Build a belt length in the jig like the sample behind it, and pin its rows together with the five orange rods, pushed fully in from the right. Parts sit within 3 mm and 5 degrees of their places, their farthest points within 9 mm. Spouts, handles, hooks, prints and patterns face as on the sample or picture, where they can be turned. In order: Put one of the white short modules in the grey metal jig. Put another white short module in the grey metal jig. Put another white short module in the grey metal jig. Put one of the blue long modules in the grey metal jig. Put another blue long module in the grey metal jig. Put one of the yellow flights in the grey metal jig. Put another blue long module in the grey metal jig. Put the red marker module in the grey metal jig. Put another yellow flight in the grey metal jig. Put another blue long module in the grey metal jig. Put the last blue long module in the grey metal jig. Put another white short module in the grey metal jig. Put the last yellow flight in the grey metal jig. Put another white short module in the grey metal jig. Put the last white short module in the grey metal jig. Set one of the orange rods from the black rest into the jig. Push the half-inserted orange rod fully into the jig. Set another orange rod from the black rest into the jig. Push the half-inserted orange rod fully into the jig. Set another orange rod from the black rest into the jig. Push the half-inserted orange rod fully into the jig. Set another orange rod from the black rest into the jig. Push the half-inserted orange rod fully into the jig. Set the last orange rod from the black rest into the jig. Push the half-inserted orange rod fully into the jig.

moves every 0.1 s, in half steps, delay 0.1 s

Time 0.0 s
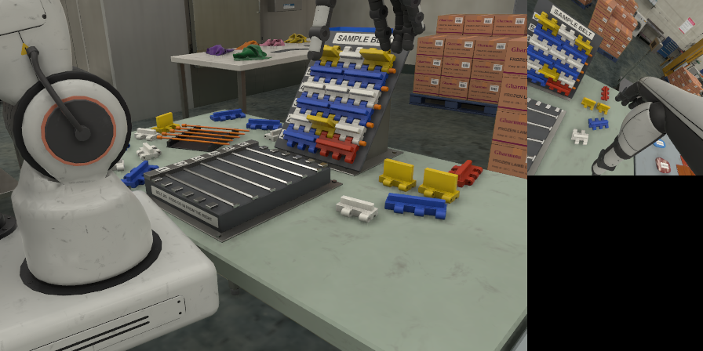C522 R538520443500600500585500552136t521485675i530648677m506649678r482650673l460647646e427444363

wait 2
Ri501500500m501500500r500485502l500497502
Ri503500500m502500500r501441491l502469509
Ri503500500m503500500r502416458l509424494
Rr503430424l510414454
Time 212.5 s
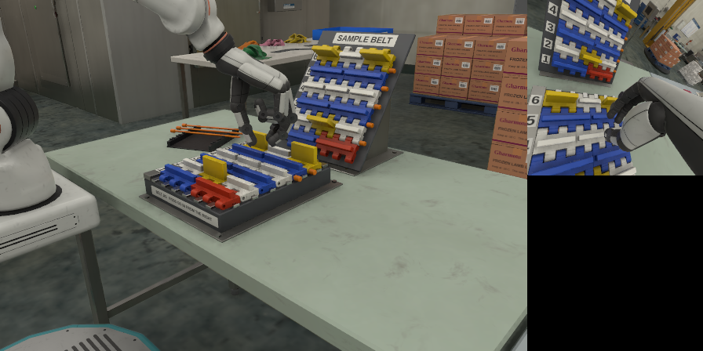C522 R497569479500600500599500516021t521545677i534587678m509588678r486557594l470555585e371463468

R470502535501526501500
R470504535501526501500
R475504534500526500500
R472504537499528501500
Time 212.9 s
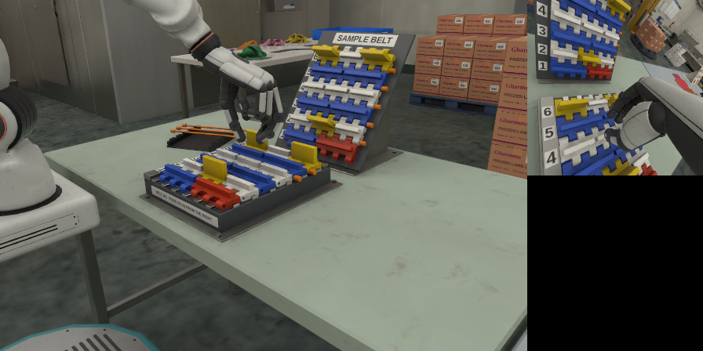C522 R491570487500600500600500496021t521545677i534587678m509588678r486557594l470555585e365463468

R468504541499532501500
R467506545500534500500
R467504548500536500500
R465504550499538501500
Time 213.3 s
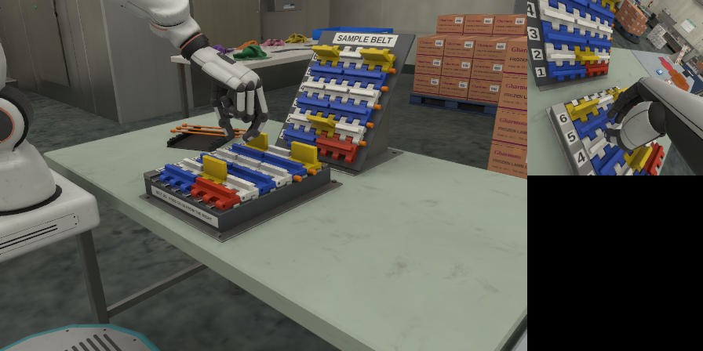C522 R483571498501600500595500468021t521545677i534587678m509588678r486557594l470555585e363463467

R467506551499538501500
R466506555500538503500
R466506555500538503500
R468508552500538503500
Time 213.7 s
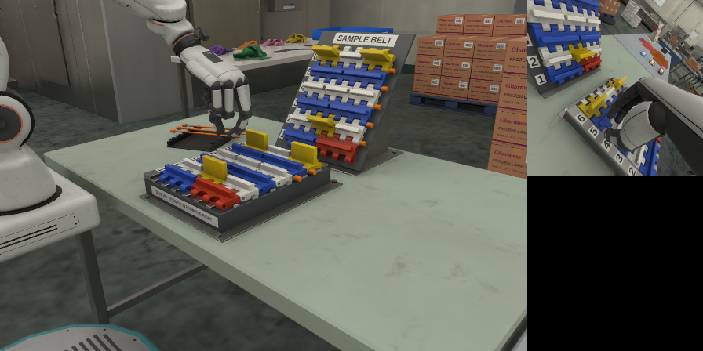C522 R476572509501600500582499443021t521545677i534587678m509588678r486557594l470555585e369463470

R468510555500538503500
R470508556502538504500
R470508556502538504500
R471508558502540504500
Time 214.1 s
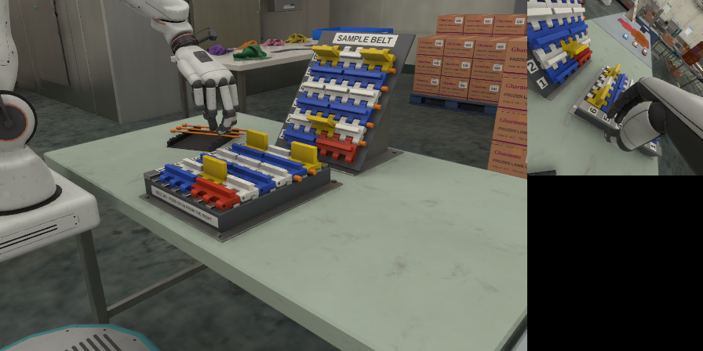C522 R470573520501600500565499424021t521545677i534587678m509588678r486557594l470555585e375464476

R471508558500540503500
R473508556500538503500
R473508559503538503500
R476508559503538503500
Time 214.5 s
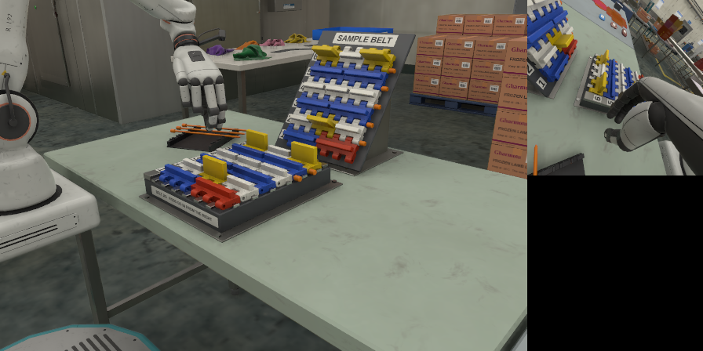C522 R464574533502600499539499408021t521545677i534587678m509588678r486557594l470555585e384467488

R474508558502538504500
R474508558502538504500
R477506558503538503500
R476506559503538503500
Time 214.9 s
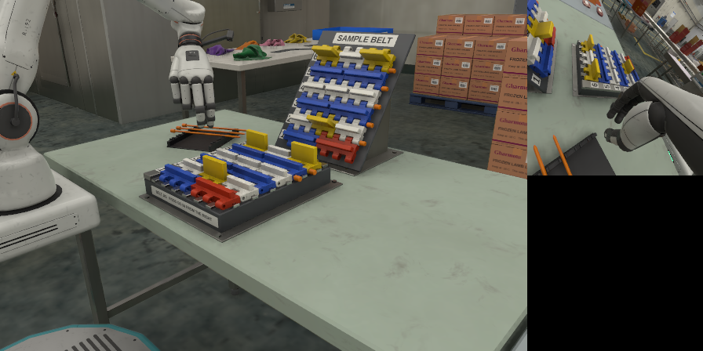C522 R458576546501600499511499401021t521545677i534587678m509588678r486557594l470555585e391473501

R474508558503538503500
R474510558503538503500
R474512561503538503500
R473516565503536503500
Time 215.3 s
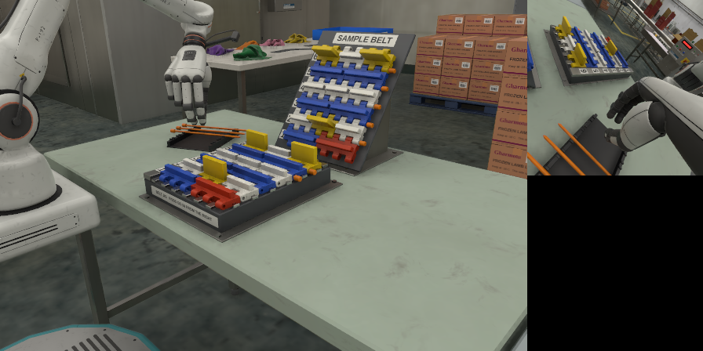C522 R452578561501600499478499402021t521545677i534587678m509588678r486557594l470555585e398483514

R468524574503532503500
R469534572504524504500
R478540553
R488534527504504501500
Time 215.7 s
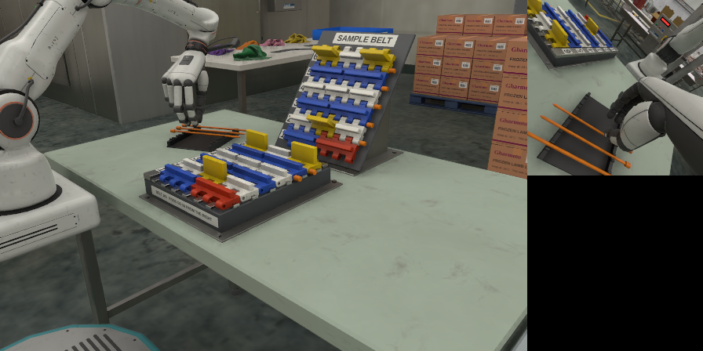C522 R447583574501600498462499408021t521545677i534587678m509588678r486557594l470555585e401491523

R495518512
hold
hold
hold
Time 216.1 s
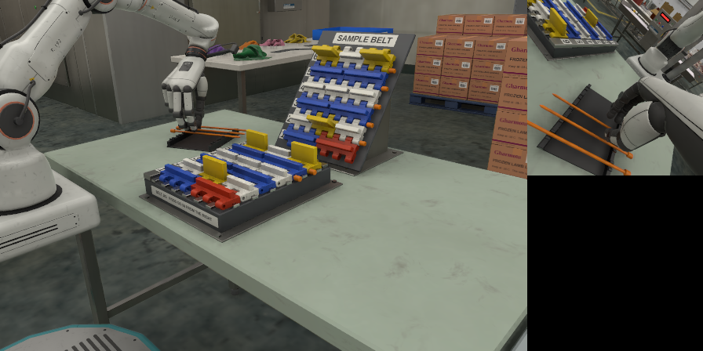C522 R446587577501600500461500408021t521545677i534587678m509588678r486557594l470555585e401494525

R499516499t500505500i500496500m500496500
R497530500503498503500i500495500
R499526499t500505500i500495500m500496500
R501510499501500501500t500505500i500495500m500495500
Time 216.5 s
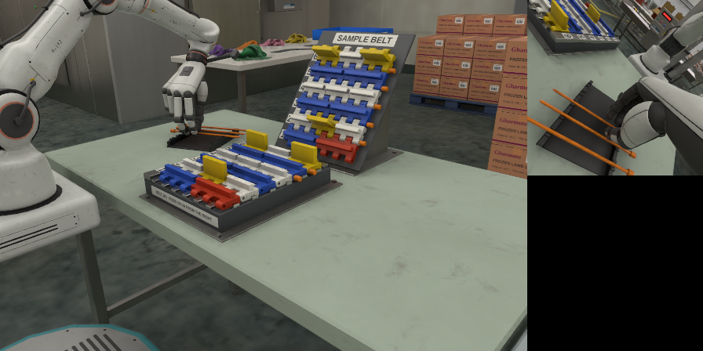C522 R445591577499600501462500408013t521549677i534583678m509584678r486557594l470555585e402495526

R500502497t500505500i500495500
Rt500505500i500495500m500495500
Rt500505500i500495500m500495500
Rt500500499i500499500m500495500
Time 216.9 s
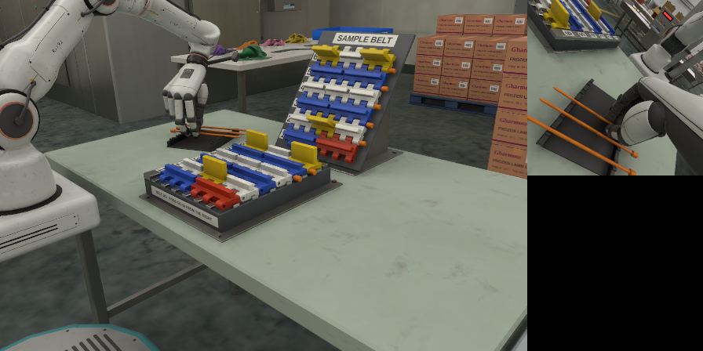C522 R445592577499600501461500408003t522554677i534578679m509578678r486557594l470555585e402495526

Rt500505498i499497499m500499499
Rt501514495i498494497m499496497r500501497l500501497
Rt502522492i498490496m499493495r500500496l501500496
Rt502523492i498489496m499490495r500500496l501501496
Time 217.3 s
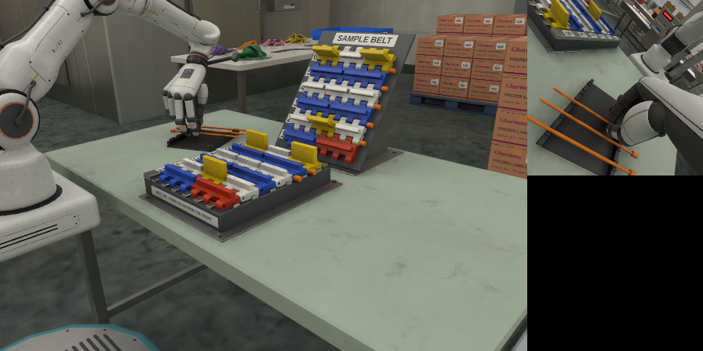C522 R445592577499600501461500408001t521555676i533577678m509578678r486557592l470556583e402495526

Rr500500496l501501496
Rr499500496l501501496
Rr499500496
Ri497488495r500501496l500501497
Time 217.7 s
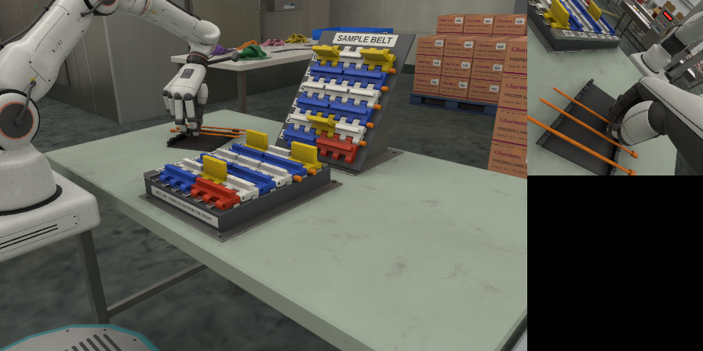C522 R445592577499600501461500408000t521556676i534577678m509578677r486557586l470557578e402495526

hold
Rr500501496l500501497
hold
Rr499501497l500501497
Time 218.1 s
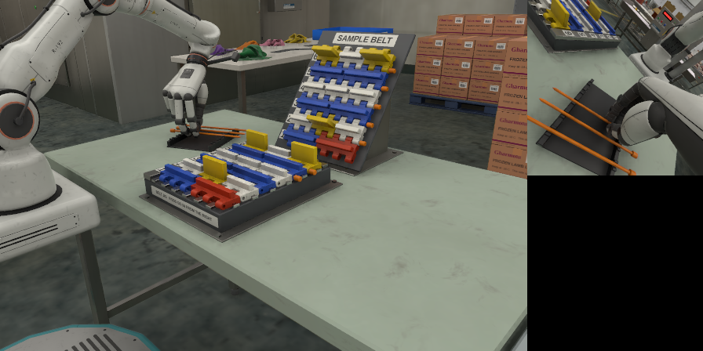C522 R445592577499600501461500408000t521556676i534577678m509578677r486558582l470558574e402495526

hold
Rr499502499l500501499
R500494497
R500486497r500502499
R503468494
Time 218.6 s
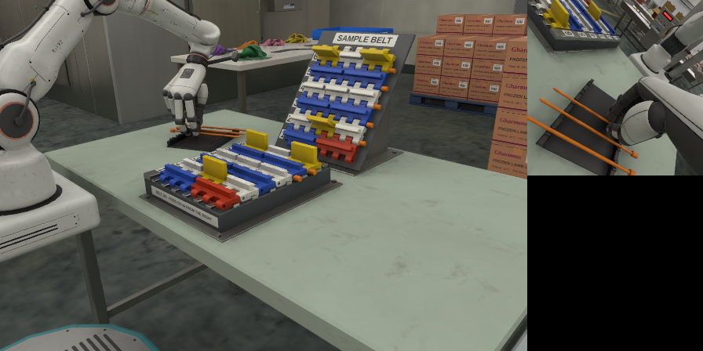C522 R445592577499600501461500408000t521556676i534577678m509578677r485560580l469559573e402495526

R505444491
R513424480500494500500
R522416461500484500500
R530422444500476500500
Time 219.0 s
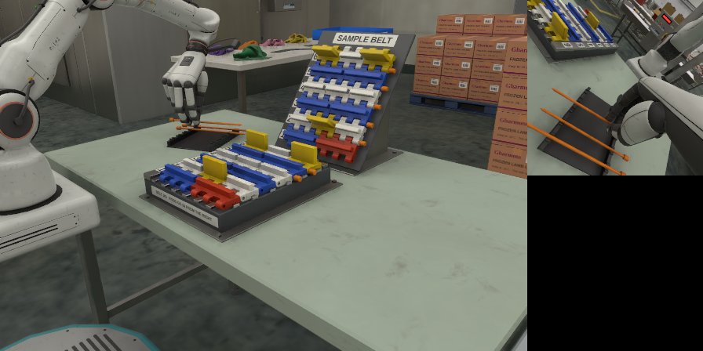C522 R447581575499600501463501407000t521556676i534577678m509578677r486560580l469559572e401491523

R538444432499468499500
R542466427497464500500
R544482426497462500500
R544490426499462499500
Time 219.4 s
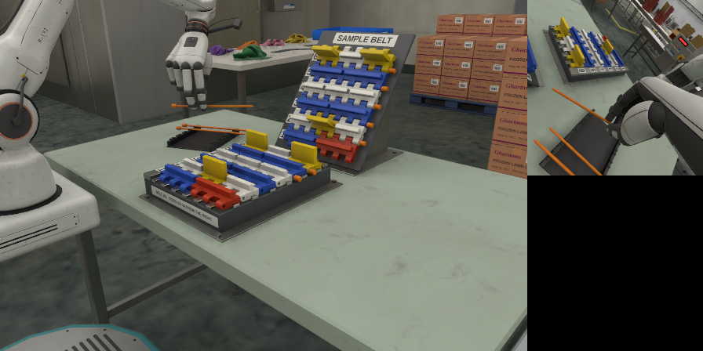C522 R455568562499600502485502401000t521556676i534577678m509578677r486560580l469559572e397481512

R539494428499462499500
R541498426499462499500
R541500429499462499500
R541498429497462497500
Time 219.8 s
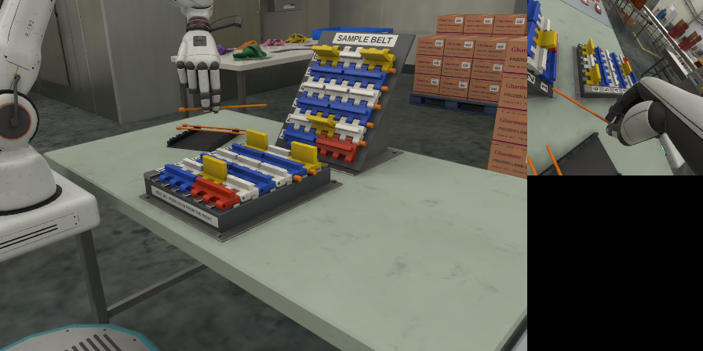C522 R464567546498600502514502401000t521556676i534577678m509578677r486560580l469559572e392474500

R541498426498462496500
R541498426500462497500
R541498426499462499500
R541500426499462499500
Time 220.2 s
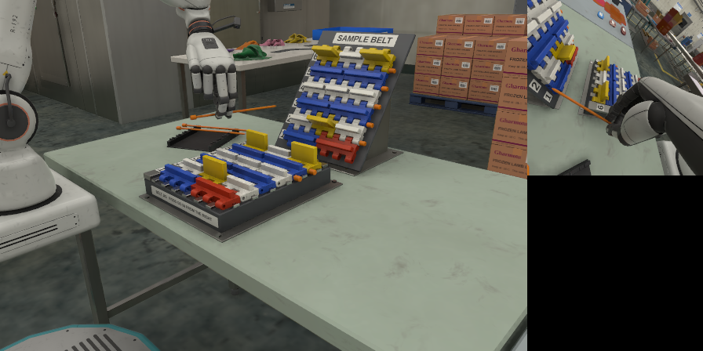C522 R473567531498600501542502409000t521556676i534577678m509578677r486560580l469559572e387468489

R539500428500462497500
R538498429500462497500
R541498426500462497500
R542500427500462497500
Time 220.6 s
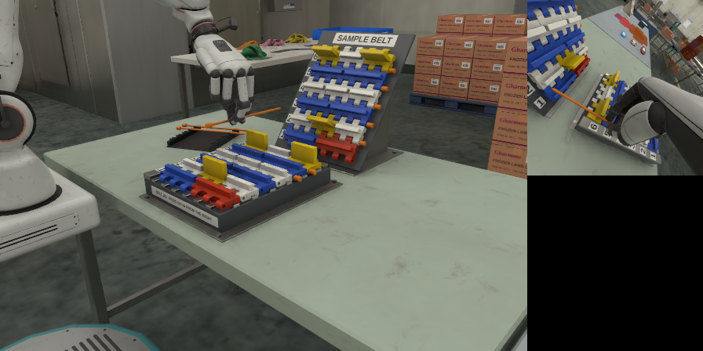C522 R483567514498600501569502428000t521556676i534577678m509578677r486560580l469559572e379465477

R541500429500462497500
R541498429500462497500
R541498426500462497500
R539500428500462497500
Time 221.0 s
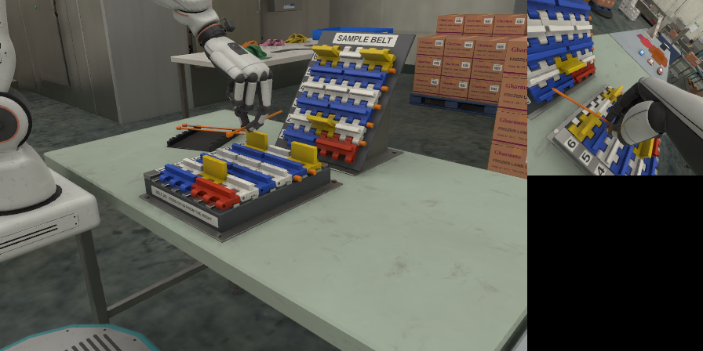C522 R493567498498600501587502451000t521556676i534577678m509578677r486560580l469559572e374464471

R541500429501462496500
R537500433503466497500
R534498439501468499500
R534498439500470497500
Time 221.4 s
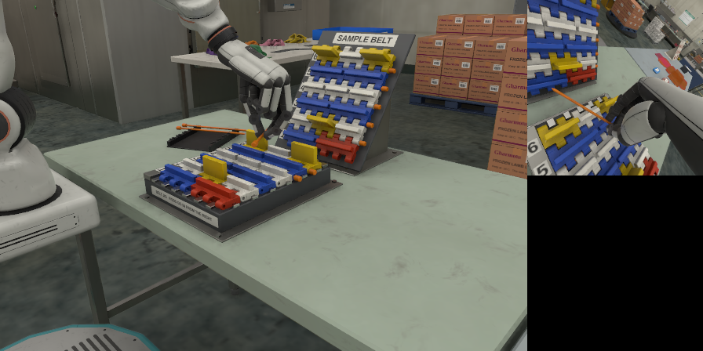C522 R500567485498600501596503474000t521556676i534577678m509578677r486560580l469559572e374464470

R532498445501472496500
R529498448501474496500
R530500446500474497500
R530500446500474497500
